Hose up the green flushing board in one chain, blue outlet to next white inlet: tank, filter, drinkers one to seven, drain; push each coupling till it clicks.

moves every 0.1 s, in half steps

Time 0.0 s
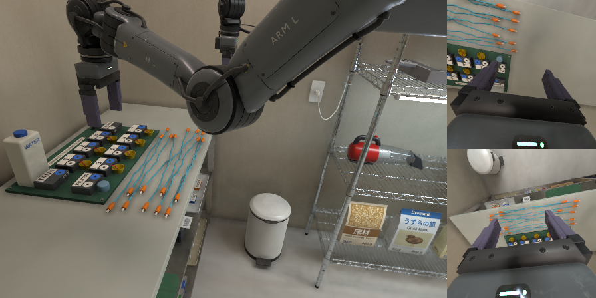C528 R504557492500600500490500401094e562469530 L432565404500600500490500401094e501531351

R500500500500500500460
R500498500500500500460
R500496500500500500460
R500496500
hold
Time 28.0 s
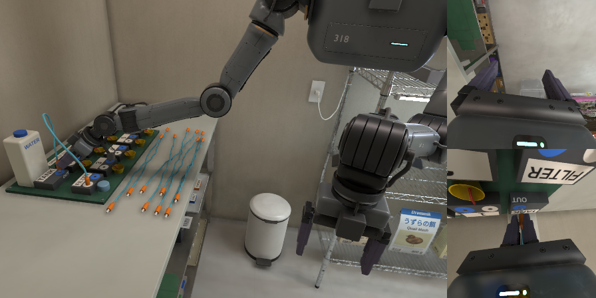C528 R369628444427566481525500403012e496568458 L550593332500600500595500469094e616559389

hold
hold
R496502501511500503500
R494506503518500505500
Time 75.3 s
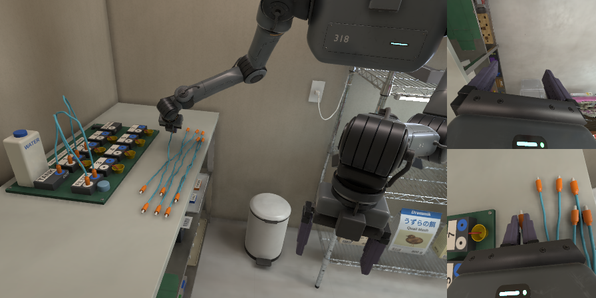C528 R446633539496575565599512493012e529557522 L550593332500600500595500469094e616559389

R457440441460542539500
R450450434457546542500
R444454434456546543500
R442456434456546543500
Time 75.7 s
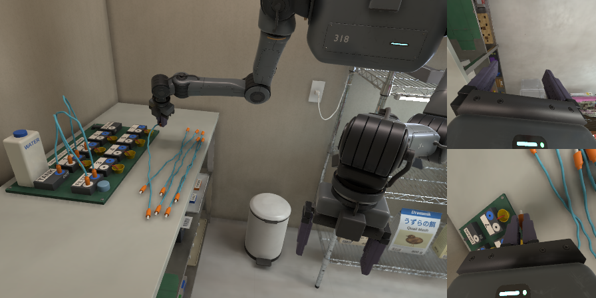C528 R435621526487591540583532455012e532571502 L550593332500600500595500469094e616559389

R437454435457546542500
R433454437457546542500
R427454440456546543500
R427454442456546543500
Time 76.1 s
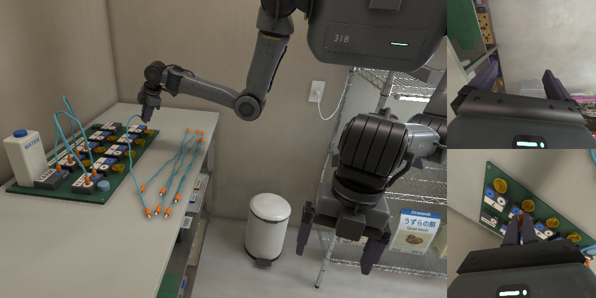C528 R421611512467593516550531419011e523577476 L550593332500600500595500469094e616559389

R426454444457546542500
R423456447457544542500
R416470451461542540500
R412492458464538535500e445468417
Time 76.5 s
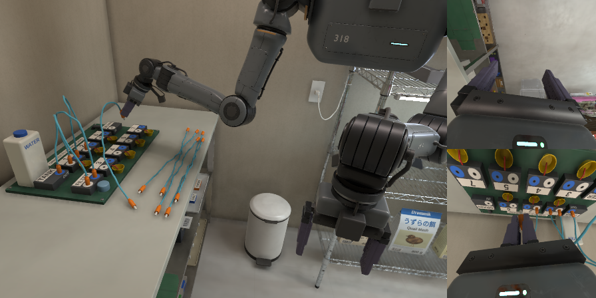C528 R403602500442582502511511401011e512574454 L550593332500600500595500469094e616559389

R418522473476524524500e447472451
R428548486490512513500e458482491
R439564498499504504500
R445568501
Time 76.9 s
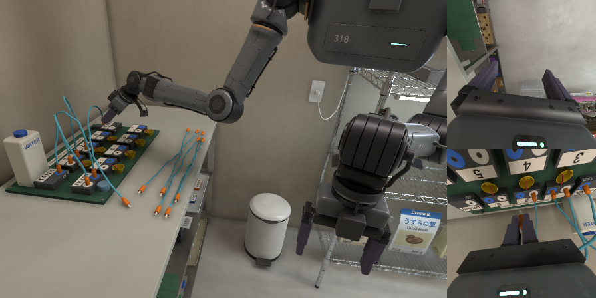C528 R389609496433574501498499400011e502569449 L550593332500600500595500469094e616559389

R443570502
R446568502
R460554502
R475538502
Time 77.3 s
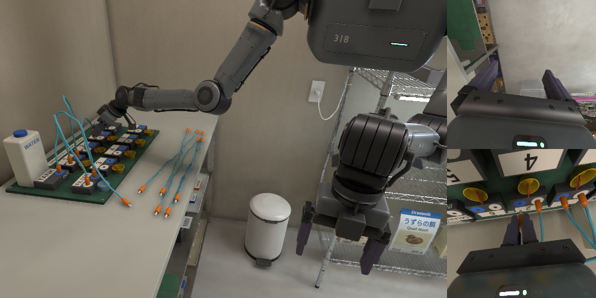C528 R376625496433574501498499400011e493566457 L550593332500600500595500469094e616559389

R486524503
R493512501
hold
hold
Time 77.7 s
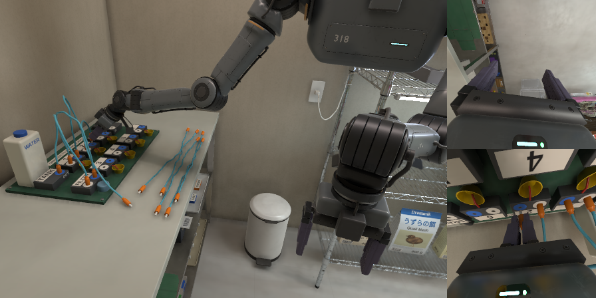C528 R373628496433574501498500400011e490564460 L550593332500600500595500469094e616559389

hold
hold
hold
hold
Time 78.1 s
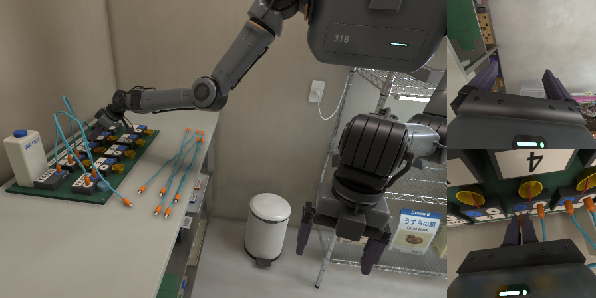C528 R373628496433574501498500400011e490565460 L550593332500600500595500469094e616559389

hold
R500506500499500501500
R501510501
R503516500
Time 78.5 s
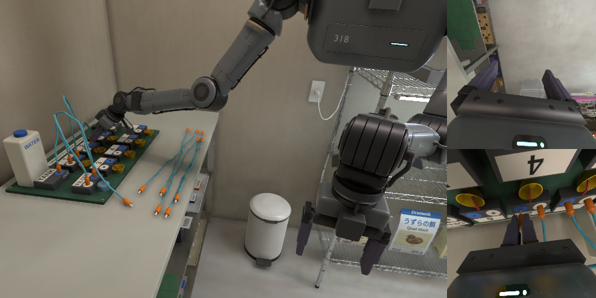C528 R374629497433574501498499400011e490565460 L550593332500600500595500469094e616559389

R506520497499500499500
R509524494499500496500
R514534492497500494500
R519540490497500491500
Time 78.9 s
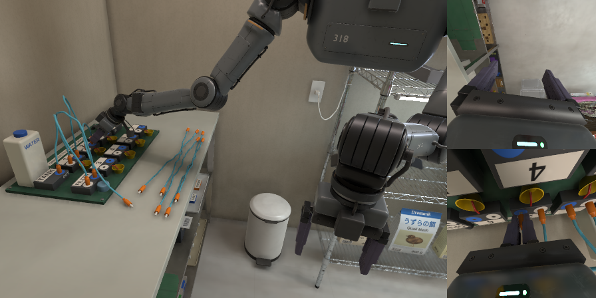C528 R374631496432574500498499400011e491565461 L550592332500600500595500469094e616559389

R520542489
R524548488497500489500
R526550486496500487500
R527550488
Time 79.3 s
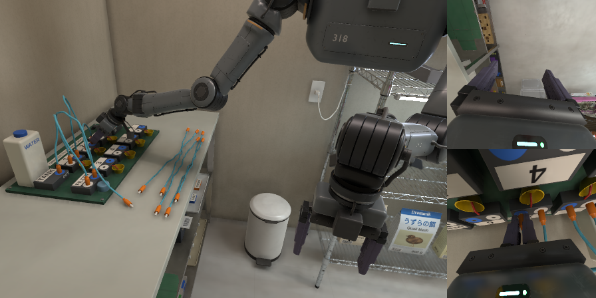C528 R374632496432573501498499400011e491565461 L549593332500600500595500469094e616559389

hold
R526550486
hold
hold
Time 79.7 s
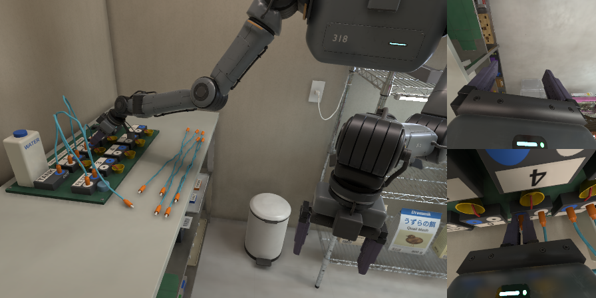C528 R374632496432573501498499400011e491565461 L549593333500600500595500469094e616559389

hold
hold
R513522493497500494500
R504504499499500499510
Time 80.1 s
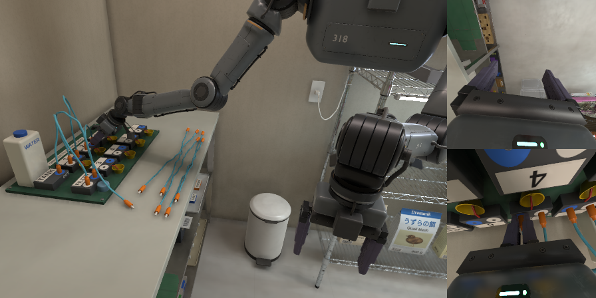C528 R374633496432573501498499400011e491565461 L550593332500600500595500469094e616559389

R500498500500500500500
Re494494497
hold
hold
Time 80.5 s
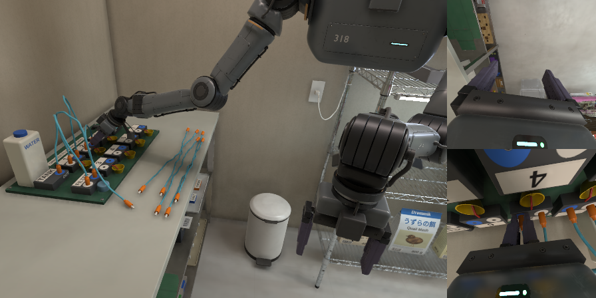C528 R374633496432573501498499400012e490564461 L550592332500600500595500469094e616559389

hold
R506498500
R521478499
R541456499
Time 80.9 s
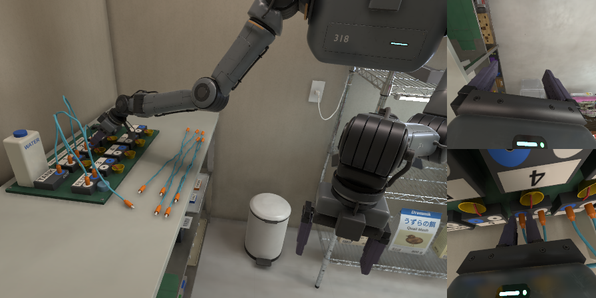C528 R376630496432573501498499400021e492565459 L550592332500600500595500469094e616559389

R559438498
R571428501
R575422497499500499500
R577426490499502496503e552510453
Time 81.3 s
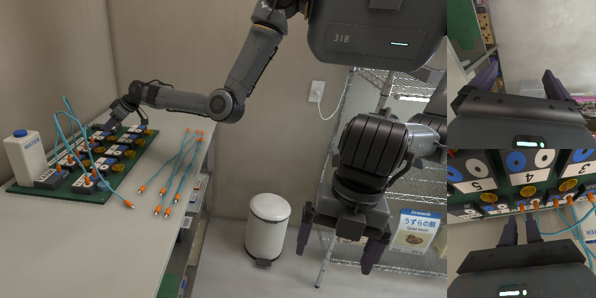C528 R391615496432574501498499400021e505570448 L550592332500600500595500469094e616559389

R580452462493512484500
R580482428486522472500
R576510404479528462500
R571530389477532456500
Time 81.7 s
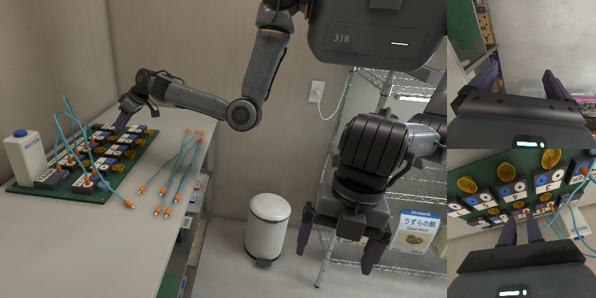C528 R408609482447585501483491402024e519575449 L550592332500600500595500469094e616559389

R567538382475534454500
R565540378477534453500
R558538374478532454500
R550536373478532454500
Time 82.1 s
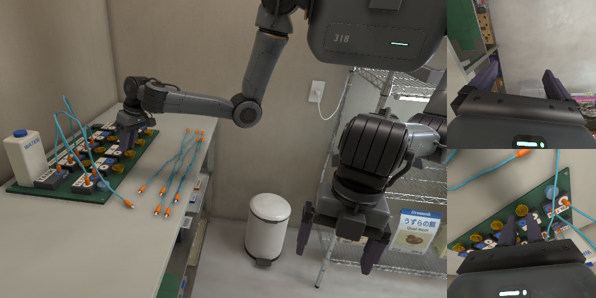C528 R422617455478597495455485412024e518577464 L550593332500600500595500469094e616559389

R539536370478532457500
R530536370478530457500
R527542379478530457500
R521546396479530459500
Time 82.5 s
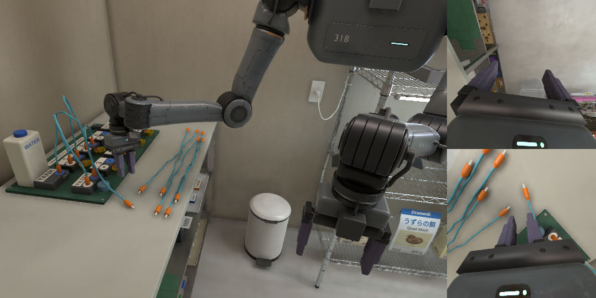C528 R429626428507598481432491428024e509572452 L550592332500600500595500469094e616559389

R515546432484526466500
R509542469488518476500
R506530492492510486500
R503516497496506493500
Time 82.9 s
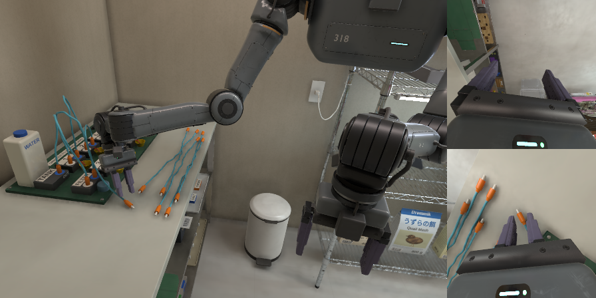C528 R432634418523592469421499439024e502567440 L550593332500600500595500469094e616559389

R501506499
R500502500
hold
hold
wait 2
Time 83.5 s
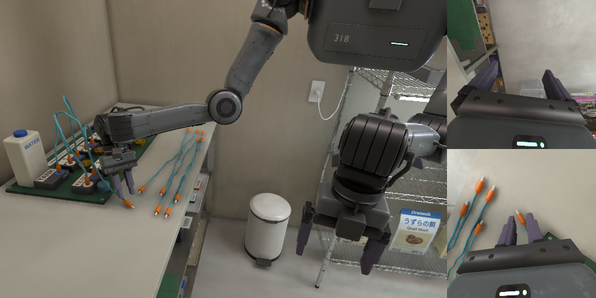C528 R432635418524592468420500440024e501566440 L550593332500600500595500469094e616559389

R500520503497496497500
R503538503494492494500
R501538499
R500530500
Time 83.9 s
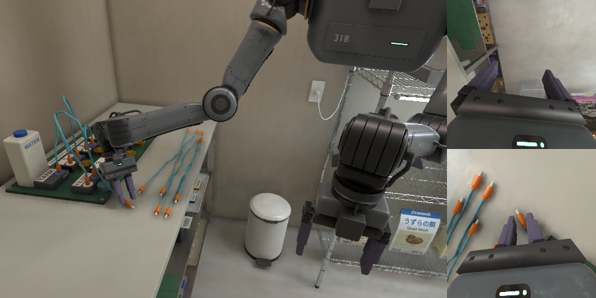C528 R432641418527590467422500437024e498564438 L550593332500600500595500469094e616559389

R500518500500500500500
hold
hold
R500500500500500500475
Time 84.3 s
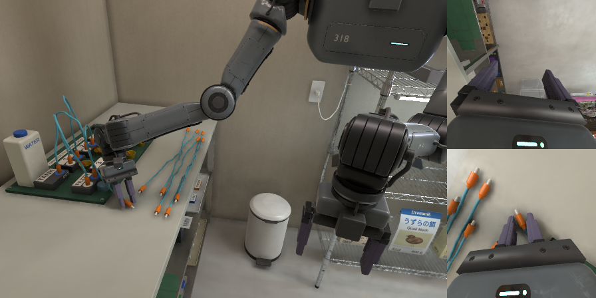C528 R432643418527590467422500437024e497563438 L550593332500600500595500469094e616559389

hold
hold
R500498500
hold
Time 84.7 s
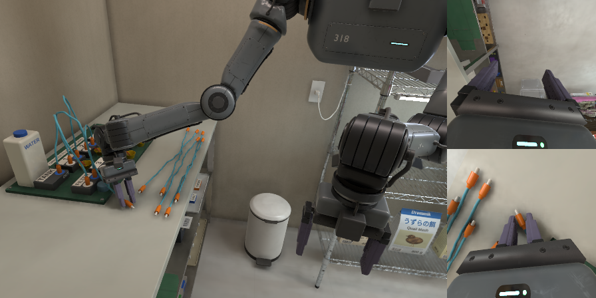C528 R432643418527590467422500437022e497563438 L550593332500600500595500469094e616559389

hold
hold
hold
hold
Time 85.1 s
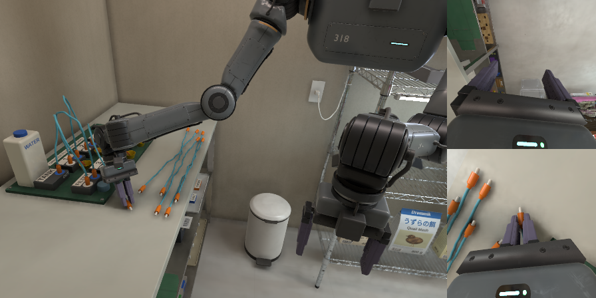C528 R432643418527590467422500437012e497563438 L550593332500600500595500469094e616559389

hold
R496476504505498511500
R490452510511496526500
R484448521518494541500
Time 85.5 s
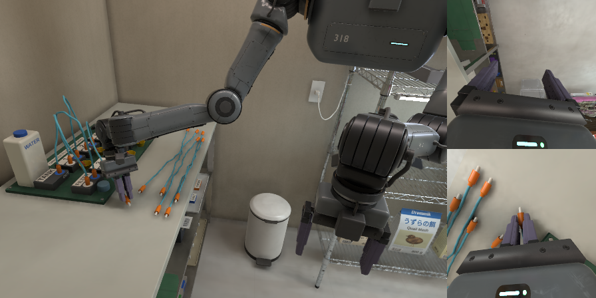C528 R431638419519594471423495436012e503567439 L550592332500600500595500469094e616559389

R475450532523492553500
R470460541526490561500
R465472548527490565500
R464476552530490565500
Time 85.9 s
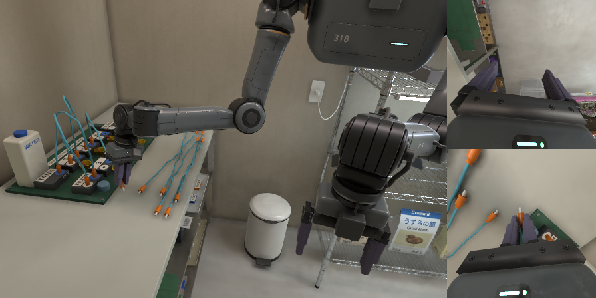C528 R424629427478597488434476428012e521574442 L550593332500600500595500469094e616559389

R461472557536488563500
R458466566542486557500
R454464573549486550500
R449474577555484539500
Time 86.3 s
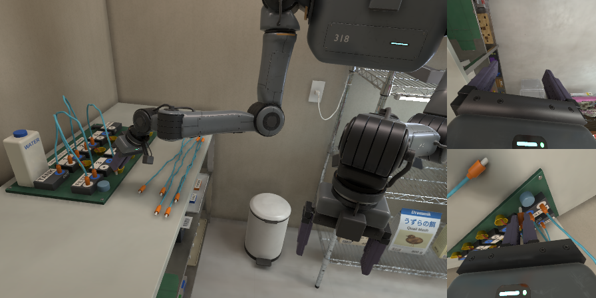C528 R416623441440579511453477415012e534577449 L550593332500600500595500469094e616559389

R442486576556486532500
R441510560545490523500
R444530540531492515500
R459530523520494509500
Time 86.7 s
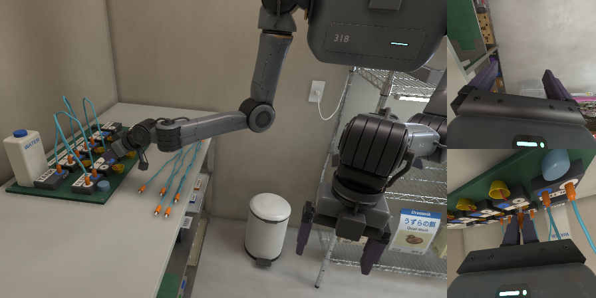C528 R404623454426561529463498407012e527578458 L550593332500600500595500469094e616559389

R476520512510498504500
R490512504
R496506501500500500500
hold
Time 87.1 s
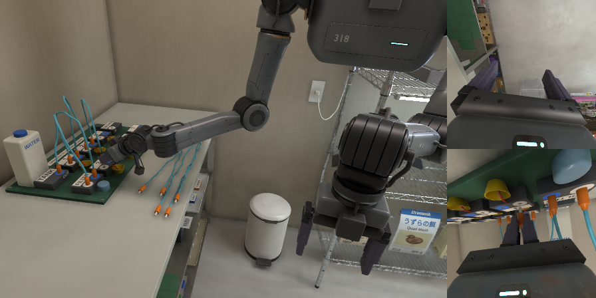C528 R400627456423556531464503407012e524577459 L550593332500600500595500469094e616559389

hold
R500500500
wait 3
R500504500501500501500
R500510497
R503516497
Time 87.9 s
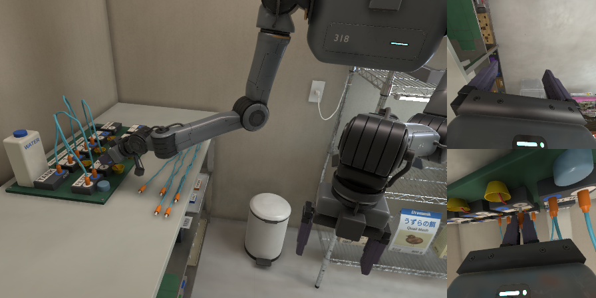C528 R399628456423556532464504407012e524577458 L550593332500600500595500469094e616559389

R504522499
R508524500500500497500
R511530500500500494500
R516536502500500492500
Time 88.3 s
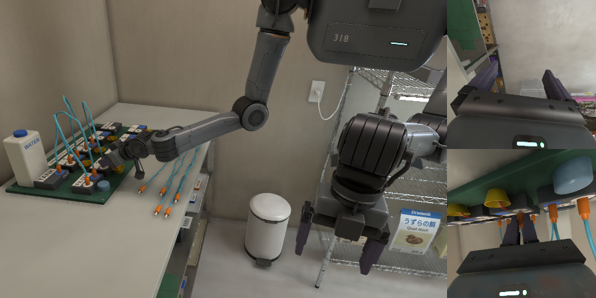C528 R399631456423555532464504407012e524577458 L550592332500600500595500469094e616559389

R518540502499500490500
R521544502
R524546502499498487500
hold
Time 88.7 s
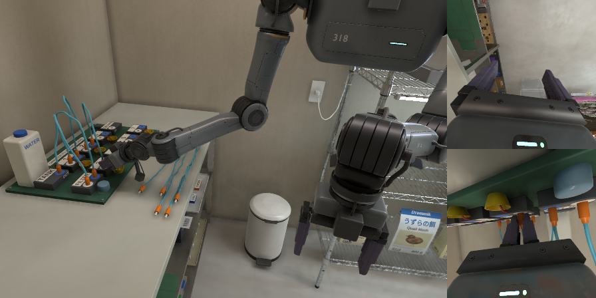C528 R399632456422554532465504407012e524577458 L549593332500600500595500469094e616559389

R524540502
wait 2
R511520500499500493500
R503504500501500499510
R500500500501500499509
